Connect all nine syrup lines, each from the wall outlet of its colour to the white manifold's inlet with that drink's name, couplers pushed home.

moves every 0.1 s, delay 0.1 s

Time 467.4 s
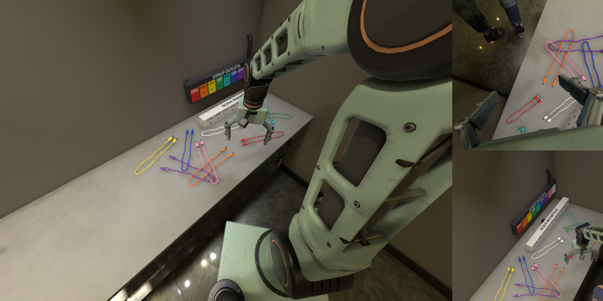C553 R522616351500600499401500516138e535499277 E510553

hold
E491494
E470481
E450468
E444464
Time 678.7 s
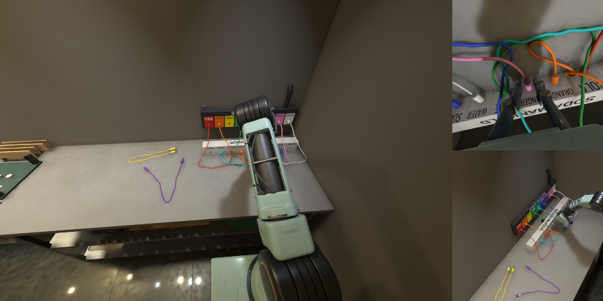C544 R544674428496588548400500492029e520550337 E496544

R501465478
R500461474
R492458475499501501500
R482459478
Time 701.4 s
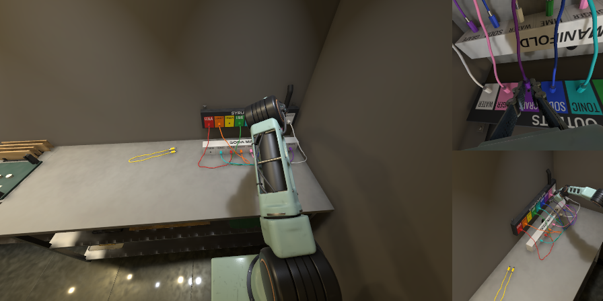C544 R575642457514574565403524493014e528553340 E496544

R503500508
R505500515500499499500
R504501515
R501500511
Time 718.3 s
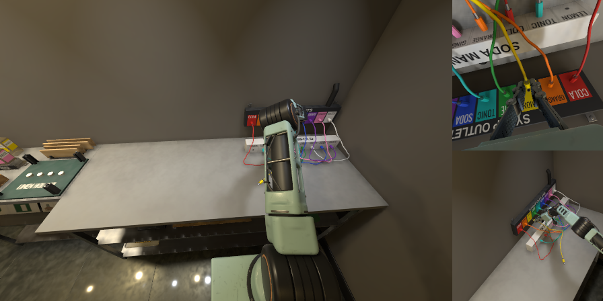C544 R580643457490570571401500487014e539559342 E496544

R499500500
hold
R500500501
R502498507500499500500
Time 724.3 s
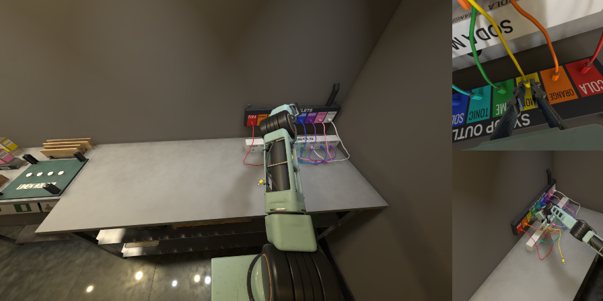C544 R580642467495569572400500493014e541567344 E496544

hold
hold
hold
hold
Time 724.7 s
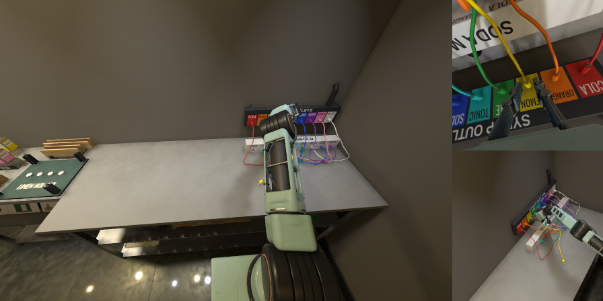C544 R580643467495569572400500493029e541567344 E496544

R500498498e495499500
R500492488500497500500
R500485478499492500500
R499482469498487500500
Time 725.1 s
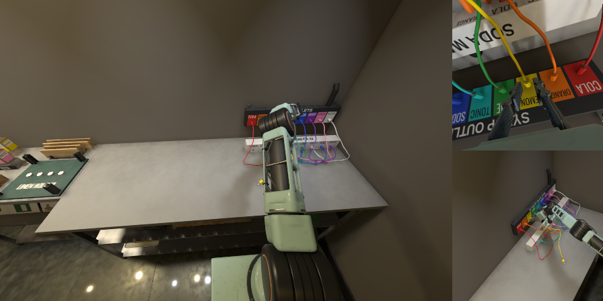C544 R581639462491569572401500488029e540561342 E496544

R495486466497483500500
R492492467497481499500
R491496470497480499500
R490500472497480499500
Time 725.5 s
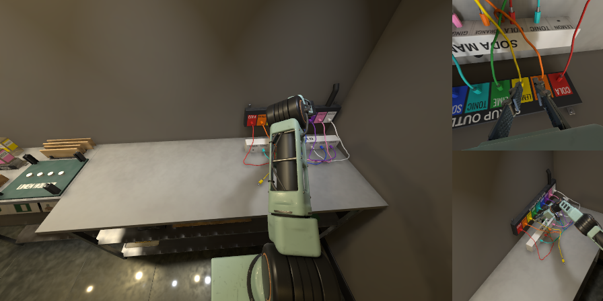C544 R578635449474572565407501463029e544552339 E496544

R490502472497479499500e511500498
R490503473497479499500e510503500
R491505473497480499500e510504500
R491506473497480499500
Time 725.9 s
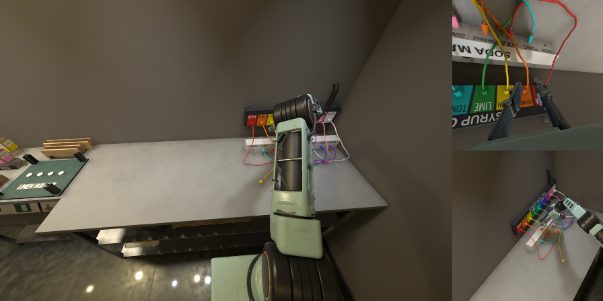C544 R574636437458574552422501437029e548552338 E496544

R490507474498480499500
R490508474498480498500
R491509473498480498500
R491509474498480498500
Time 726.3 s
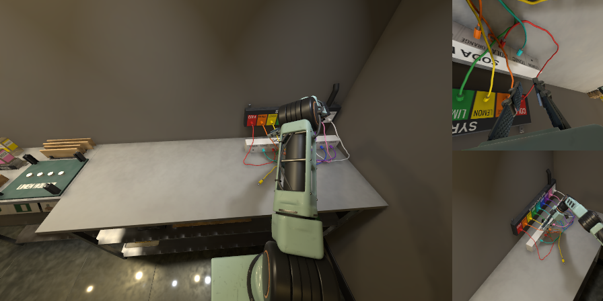C544 R569639425447577536444501417029e551554338 E496544

R491509475498481498500
R491509475498481498500
R491510474499480498500
R492511474499480498500e497508504
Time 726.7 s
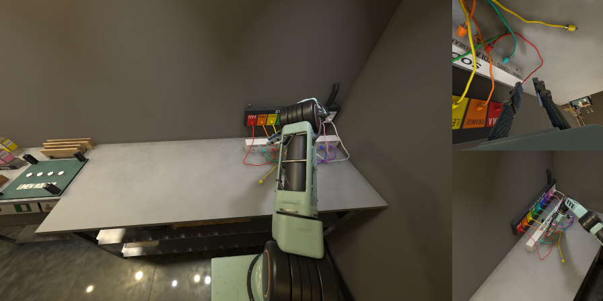C544 R566643414442579519471501404029e552556339 E496544

R492511474499481498500
R491511475499481498500
R491511475499480498500
R491512476499480497500
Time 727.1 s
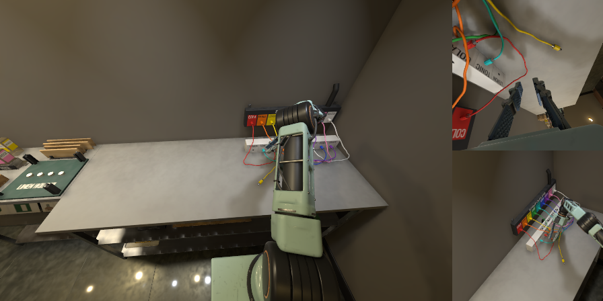C544 R562648403441581501499500400029e550558340 E496544

R492513476500480497500
R492513476500481498500
R493514476500481498500e486504504
R493516477500480497500
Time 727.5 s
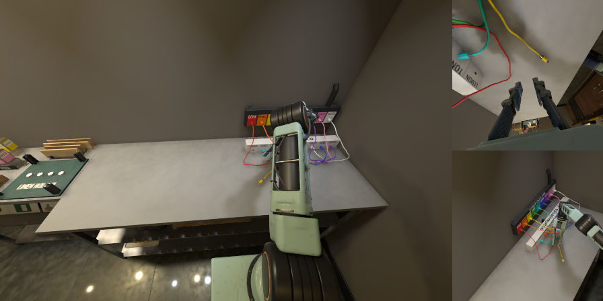C544 R559654393446583485528501404029e545558341 E496544

R492516478500480497500
R493516478501480498500
R494517479501481498500
R494518479501481498500
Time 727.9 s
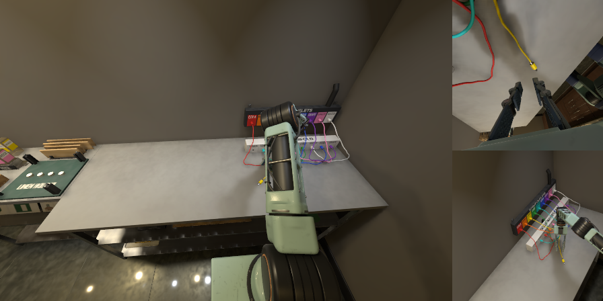C544 R556661383456585472555501416029e538559342 E496544

R494519481501482498500e500492497
R496517487501486498500e512489495
R499513494501490498500e513494497
R499508498500495499500e507499499
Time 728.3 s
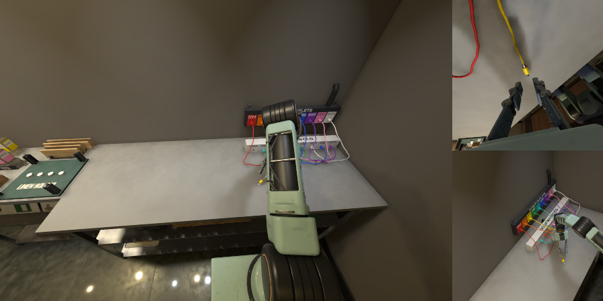C544 R554668377465587464572500430029e540556341 E496544

hold
hold
hold
R501510500e507505501
R502520501500501500500e513510502
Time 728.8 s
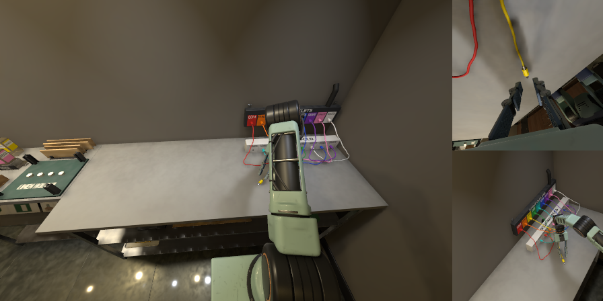C544 R554669377466587464572500431029e542557341 E496544

R502523501500502500500e515512502
R501519501e514510501
R501516500e511508501
R500512500e508506501
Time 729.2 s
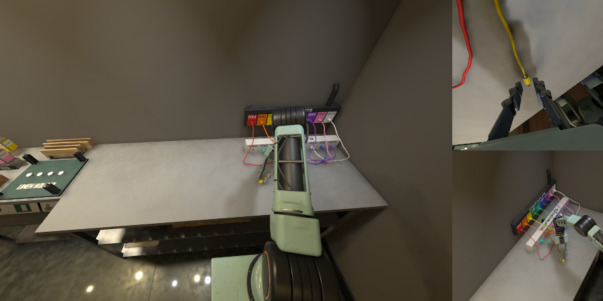C544 R554678377465586464571500430029e548561342 E496544

R500507500
hold
R500500500
R500500500500500500470
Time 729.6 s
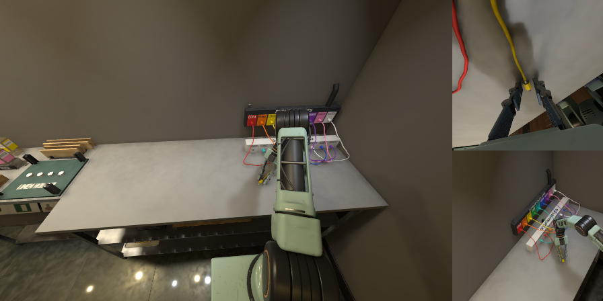C544 R554681377465587464571500430029e549562342 E496544

hold
hold
hold
hold
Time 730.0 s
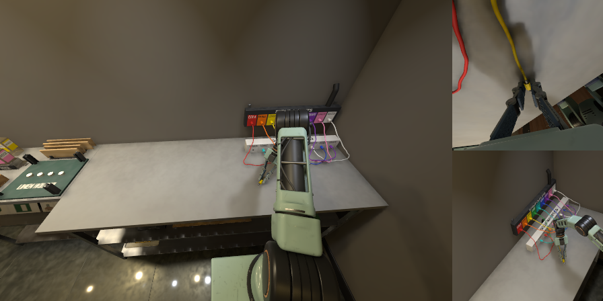C544 R554681377465587464571500430015e549562342 E496544

hold
hold
hold
R500491500500505500500e507491496
